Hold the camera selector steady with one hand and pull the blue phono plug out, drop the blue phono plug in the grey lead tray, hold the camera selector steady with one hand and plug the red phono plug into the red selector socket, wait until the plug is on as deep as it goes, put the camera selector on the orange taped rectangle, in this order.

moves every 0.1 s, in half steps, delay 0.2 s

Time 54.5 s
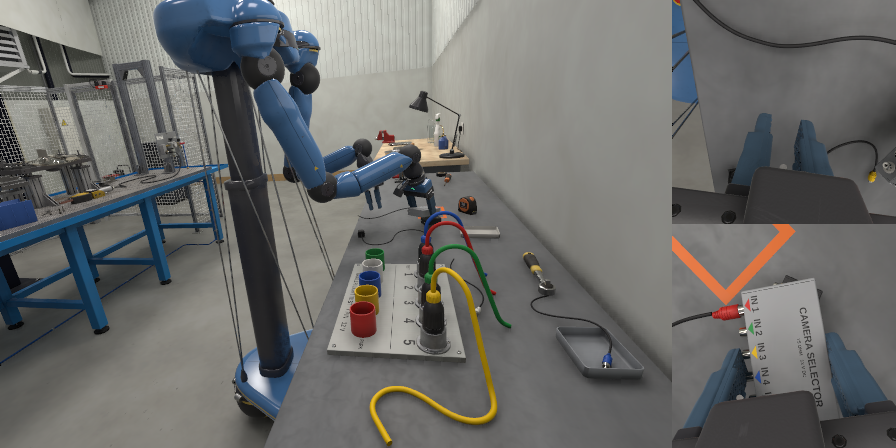C518 R575596566524592531575502434068e490552518 L530594576515597482595481474023e451557619

R543498596510456492500
R543498596511458490500
R534498582511466490500
R524496555510476492500
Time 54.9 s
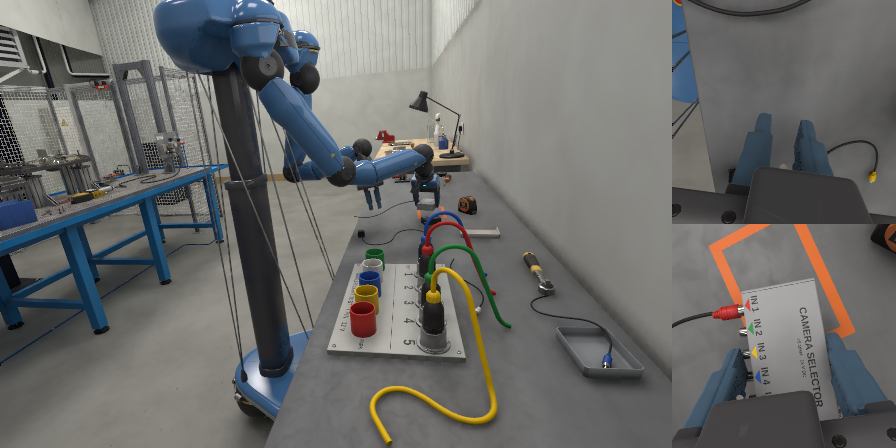C518 R584596588515588544593502464068e505540528 L530594576515597482595481474023e451557619

R514498530505486495500
R506498510
hold
hold
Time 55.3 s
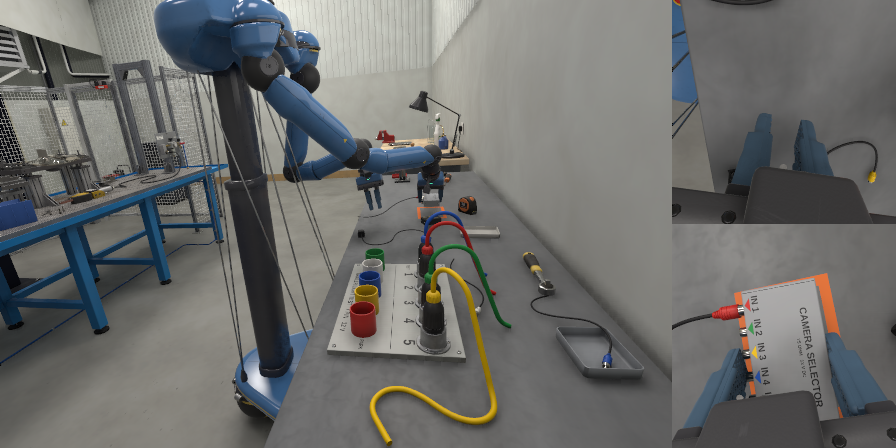C518 R589596599511585551598500479068e512533533 L530594576515597482595481474023e451557619

hold
R502512500502500500500
R502526500
R500534500
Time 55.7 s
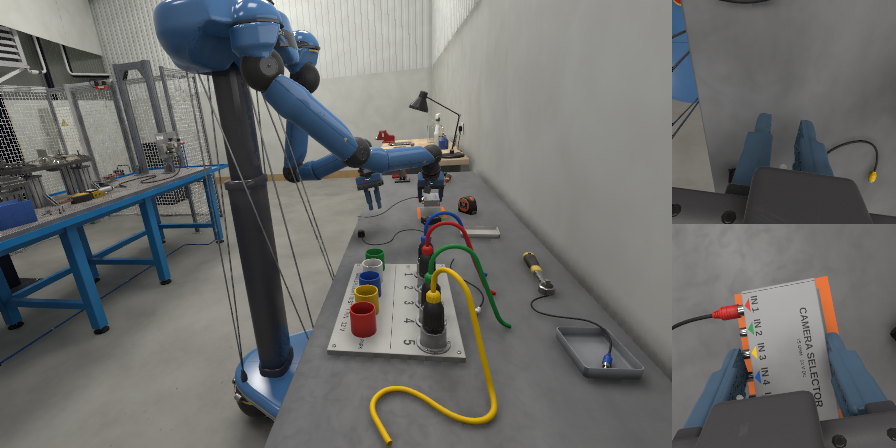C518 R589597599511585551598500479068e512532533 L530594576515597482595481474023e451557619

R500538500
R500534500
R500522500500502498526
R498510500
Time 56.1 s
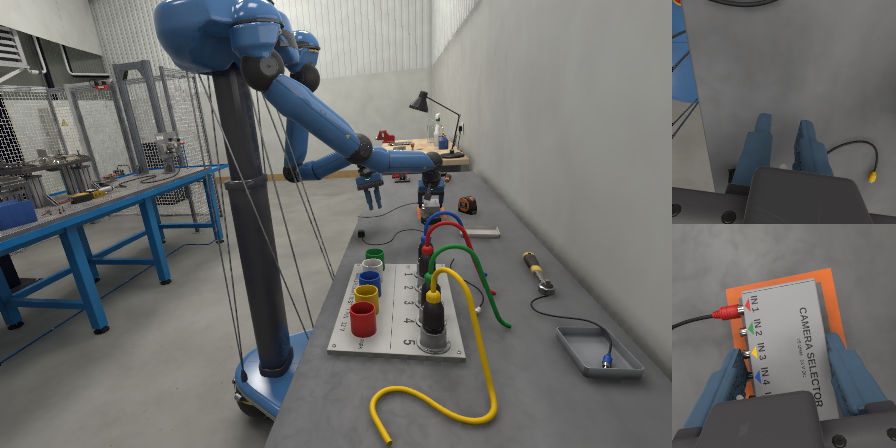C518 R589604599511585552598500479068e515528534 L530594576515597482595481474023e451557619

R498502500500500500500
hold
hold
hold
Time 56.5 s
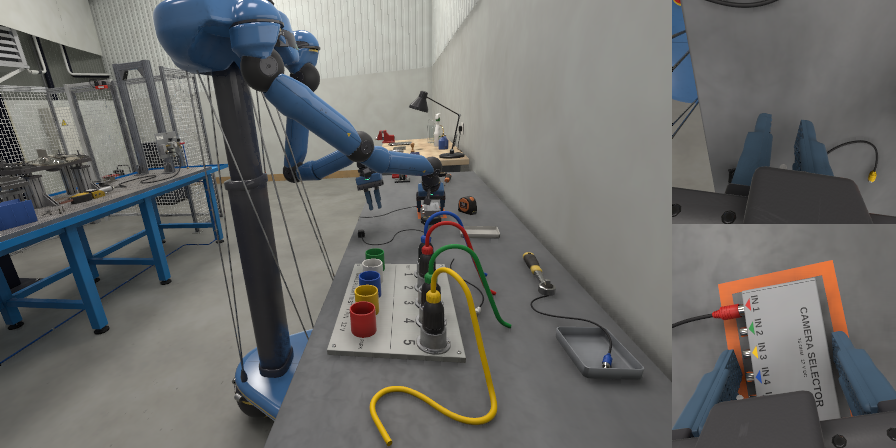C518 R589606599512585552598500479093e515528534 L530594576515597482595481474023e451557619

hold
hold
R500482500
R500460500
R498434500
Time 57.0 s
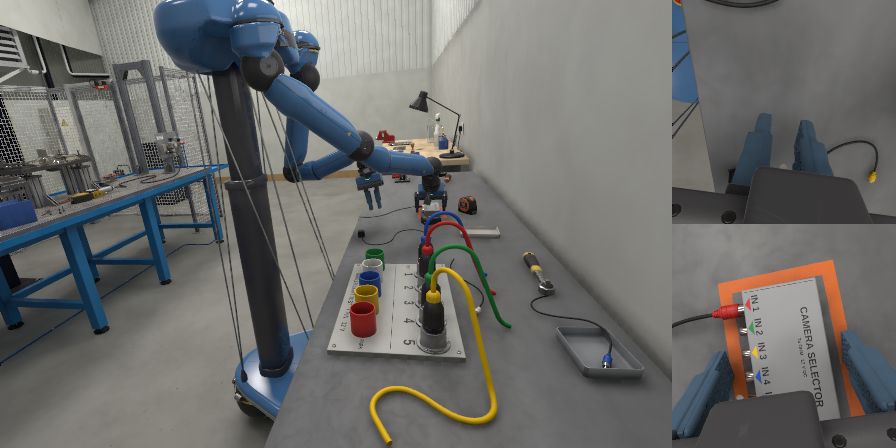C518 R589605599512585552598500479094e515529534 L530594576515597482595481474023e451557619

R498416500
R498426500
R500452500
R500478500
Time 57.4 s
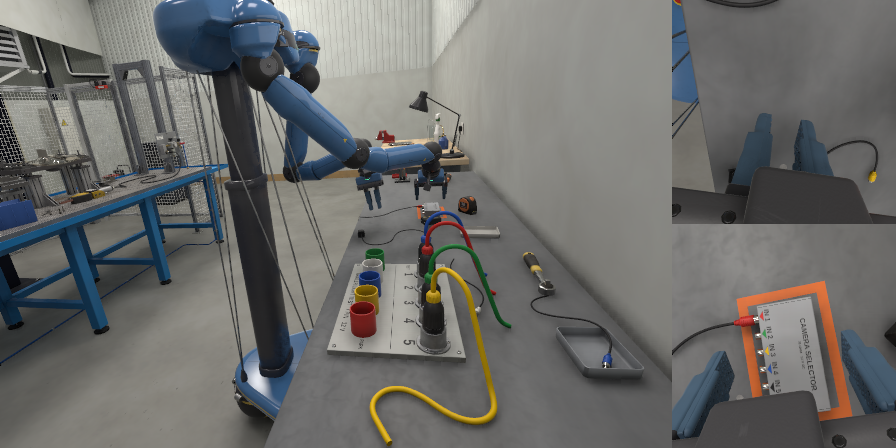C518 R589589599512585552598499479094e511534532 L530594576515597482595481474023e451557619

hold
R500498500
R500498500
hold
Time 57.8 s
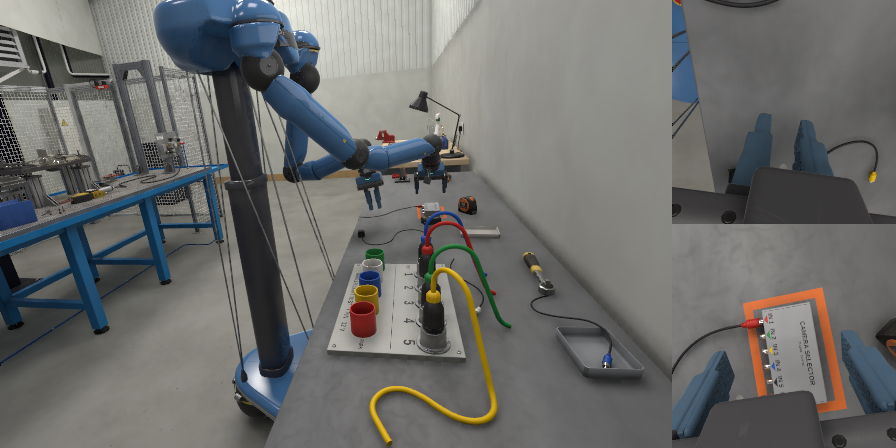C518 R589586599512585552598500479094e511534532 L530594576515597482595481474023e451557619

hold
hold
hold
hold
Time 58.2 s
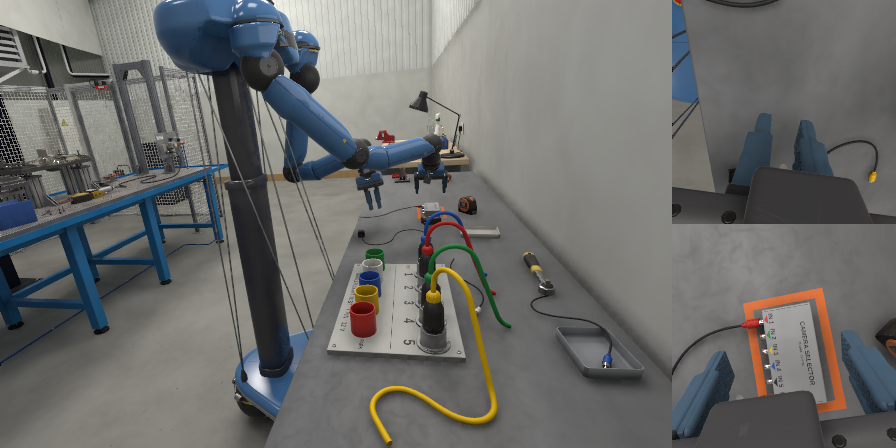C518 R589586599512585552598500479094e511534532 L530594576515597482595481474023e451557619

hold
hold
hold
hold
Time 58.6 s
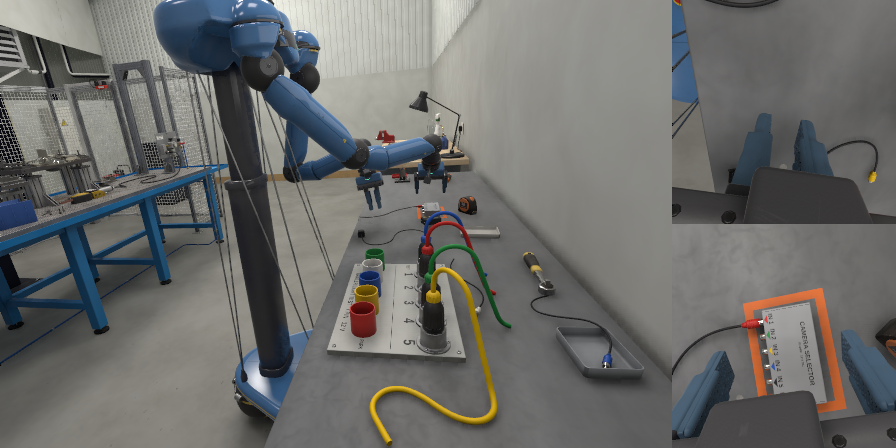C518 R589586599512585552598500479094e511534532 L530594576515597482595481474023e451557619

hold
hold
hold
hold
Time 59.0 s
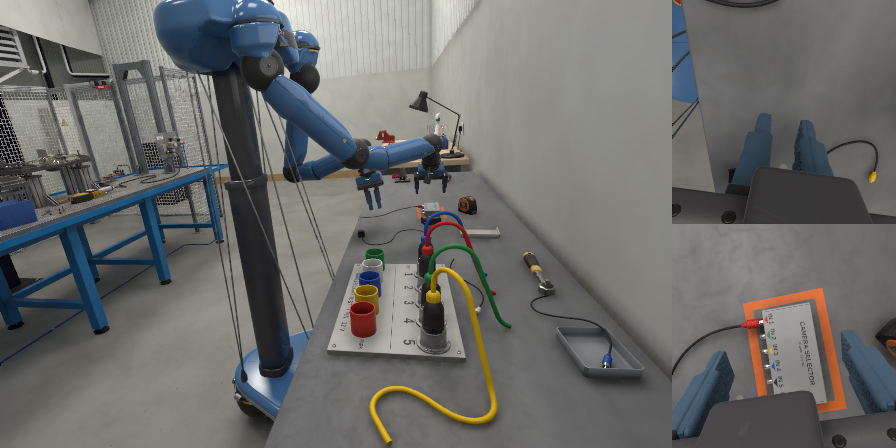C518 R589586599512585552598500479094e511534532 L530594576515597482595481474023e451557619

hold
hold
hold
hold
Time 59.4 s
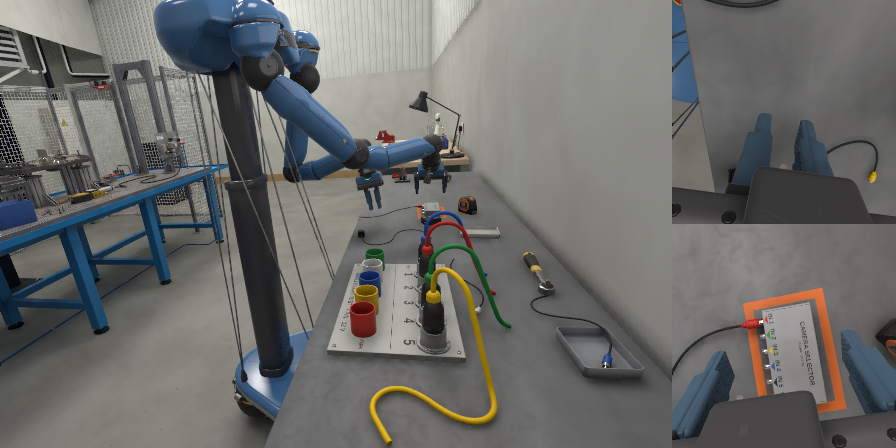C518 R589586599512585552598500479094e511534532 L530594576515597482595481474023e451557619

done
